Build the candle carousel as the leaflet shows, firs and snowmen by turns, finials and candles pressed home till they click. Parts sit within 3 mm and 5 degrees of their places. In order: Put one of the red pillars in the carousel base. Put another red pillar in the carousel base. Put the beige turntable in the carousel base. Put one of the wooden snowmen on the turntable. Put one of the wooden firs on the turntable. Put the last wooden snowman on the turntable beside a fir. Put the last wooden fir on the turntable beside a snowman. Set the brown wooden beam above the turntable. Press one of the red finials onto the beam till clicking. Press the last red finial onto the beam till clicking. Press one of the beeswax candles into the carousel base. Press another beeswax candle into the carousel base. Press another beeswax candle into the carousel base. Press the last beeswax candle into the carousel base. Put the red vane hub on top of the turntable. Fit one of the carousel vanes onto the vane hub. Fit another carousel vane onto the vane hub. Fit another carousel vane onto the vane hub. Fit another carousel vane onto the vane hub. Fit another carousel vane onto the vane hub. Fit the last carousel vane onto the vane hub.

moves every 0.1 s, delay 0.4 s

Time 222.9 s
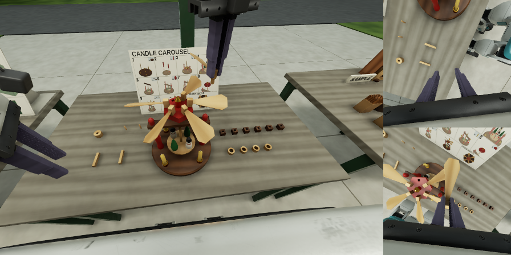C552 R511546331499600502587500549011e579495296 L419577281500600500558500419045e364525233 E494552

R480524497
R493523499500499501500
R499514500
hold
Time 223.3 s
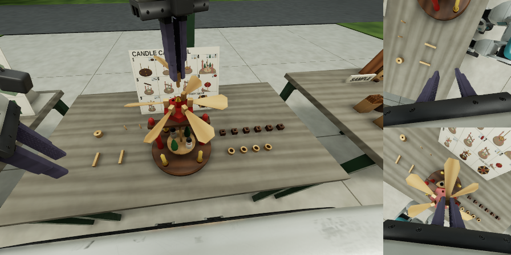C552 R488548327498600503582499557011e559494298 L419578281500600500558500419045e364525233 E494552

hold
hold
R501501500
R502502501
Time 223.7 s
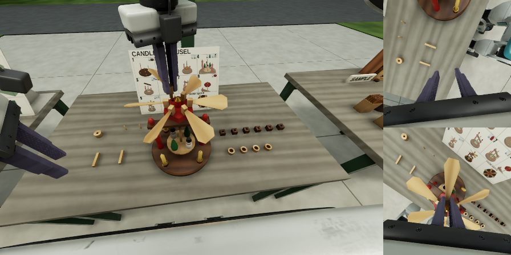C552 R484556327497600504582500558011e557497300 L419577281500600500558500419045e364525233 E494552

R502503501499501500500
R501504501
R501504501
R501505501
R500505500
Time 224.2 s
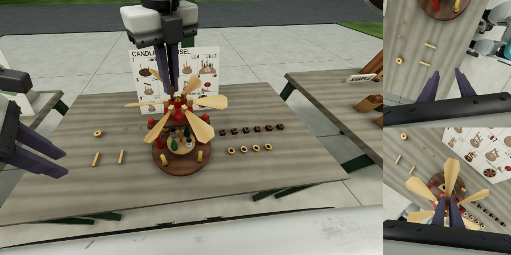C552 R485556327497600503582500558011e557497300 L419577281500600500558500419045e364525233 E494552

R499506500
R499506500
R499505500499500499500
R499504500499499499500
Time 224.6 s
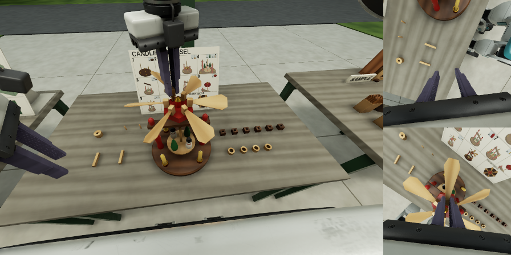C552 R485558327497600503582501557011e558498301 L419577281500600500558500419045e364525233 E494552

R498505501499499499500
R498505501499499499500
R498505500499499498500
R499503500499499499500
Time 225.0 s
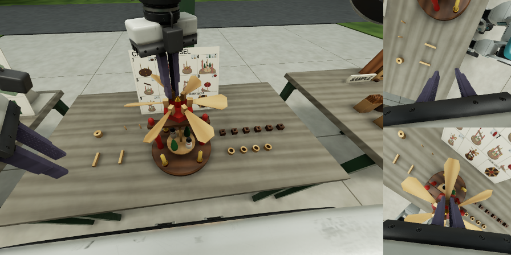C552 R485561327498600502582500557011e557499301 L419577281500600500558500419045e364525233 E494552

hold
hold
hold
hold
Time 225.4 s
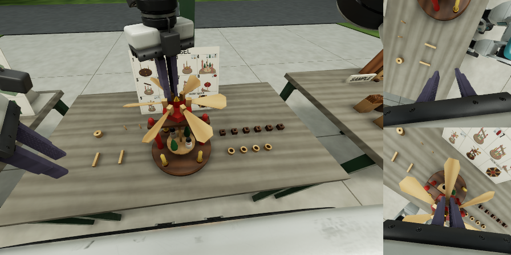C552 R484563327500600500581500559011e555501302 L419577281500600500558500419045e364525233 E494552

R500501500500500500510
R500501500500500500506
hold
hold
R500494500
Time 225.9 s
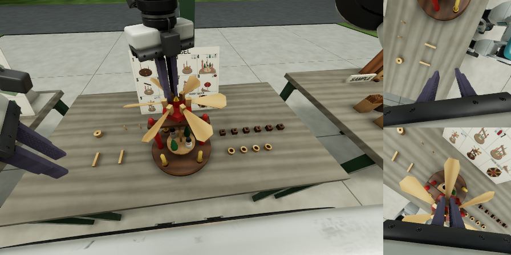C552 R484563327500600500581500559011e555501302 L419577281500600500558500419045e364525233 E494552

R500482500
R504477500
R511481501
R524486503500500500528
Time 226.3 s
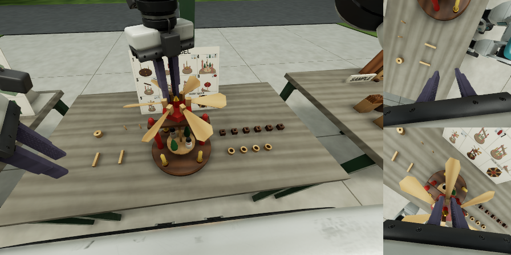C552 R484563327500600500581500559017e555501302 L419577281500600500558500419045e364525233 E494552

R539490505
R550493505
R554496505e546499493
R555498506e545501491
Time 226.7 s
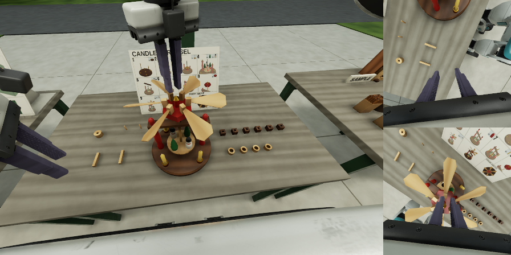C552 R488554328500600500581500559017e556498300 L419578281500600500558500419045e364525233 E494552

R555500506e544505490
R556502506e542507488
R556503506
R555503506
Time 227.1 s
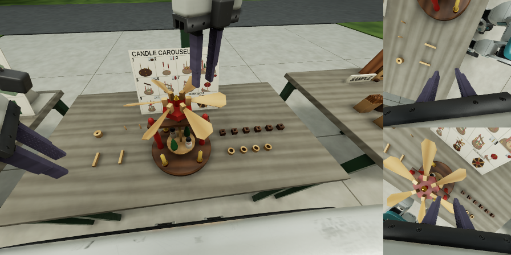C552 R510552330500600500581500559044e574497298 L419577281500600500558500419045e364525233 E494552

R554505505
R553508505
R552510506
R543512505
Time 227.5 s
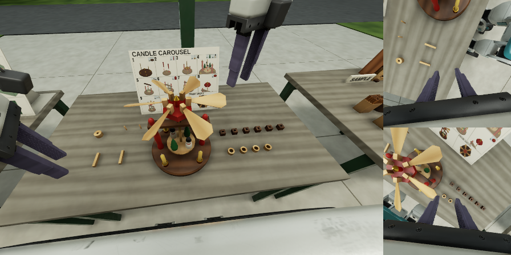C552 R535553333499600500581500559045e594501293 L419578281500600500558500419045e364525233 E494552

R529514503
R516511502
R506505501
hold
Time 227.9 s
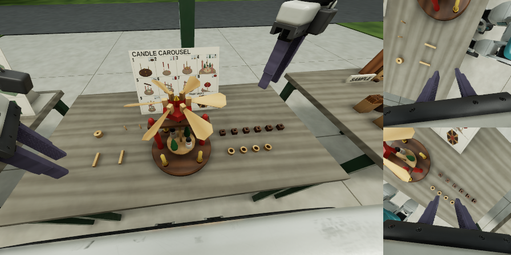C552 R558556335499600500581501559045e609507285 L419578281500600500558500419045e364525233 E494552

hold
hold
hold
hold
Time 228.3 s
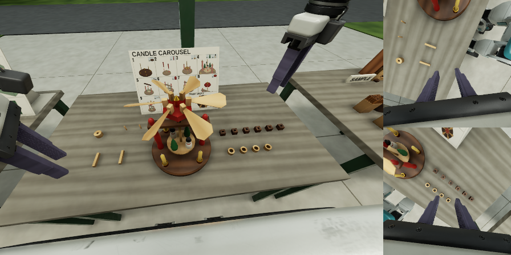C552 R564560336500600500581500559045e614511282 L419578281500600500558500419045e364525233 E494552

hold
hold
hold
hold
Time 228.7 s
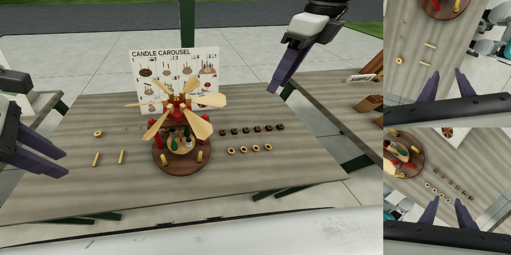C552 R564560336500600500581500559045e614511283 L419578281500600500558500419045e364525233 E494552

hold
hold
hold
hold
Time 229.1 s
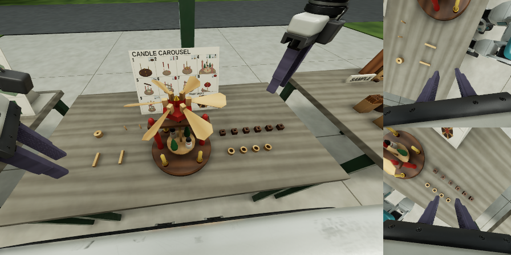C552 R564560336500600500581500559045e614511283 L419578281500600500558500419045e364525233 E494552

done
